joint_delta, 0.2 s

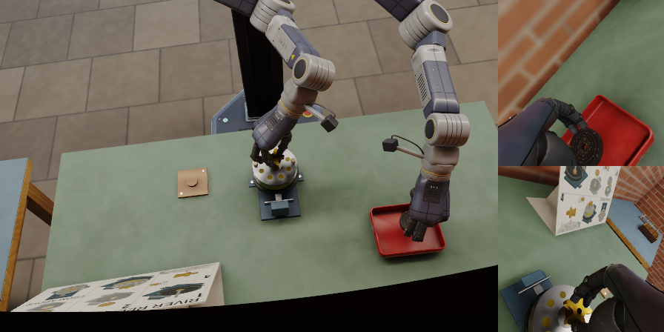R joints -65 67 56 60 -88 -94 73, 531 22 123, 1 0 -100, 46 -89 0, 18, tips 10 31 124, 26 60 126, 6 67 124, -10 43 56, -22 42 51. L joints 39 68 -67 46 67 -54 -15, 691 324 54, 0 0 -100, -97 26 0, 48, tips 15 -16 124, 24 -78 126, 6 -79 125, -10 -43 56, -22 -42 51. Torso joints 553. Base. Camera 1066 22 1023, -50 -6 -87, 4 99 -9

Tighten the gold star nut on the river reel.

R479478499555524532413504t499498500i500504500m500505500r500500500l501500501 L472489504460498526485485t501480497i499508499m500511497r500500500l500500500 B500500500
